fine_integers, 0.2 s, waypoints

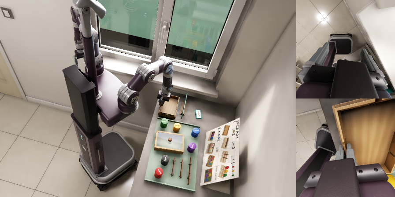R 432 -152 27, -4 6 -100, 58 -81 -7, 10. L 104 433 196, 0 -1 -100, 98 -20 0, 94. Base. Camera -528 -895 1544, 46 43 -77, 76 -65 9
43234,-15224,2750,-29293,-9301,291,1013,10383,43281,19593,24266,19886,-52,9400,0,0,0

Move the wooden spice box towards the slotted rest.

43226,-15179,2372,-29338,-9308,263,0,10393,43253,19603,24265,19886,-32,9400,-7,-2,-2
